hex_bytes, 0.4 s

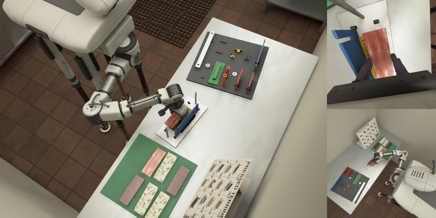R -56 1355 637, 0 100 -1, -78 0 63, 52. Base. Camera 1416, -8 89 44, 100 9 0

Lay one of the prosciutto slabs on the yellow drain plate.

78F7C18EC7F67E47FF7E6800800800
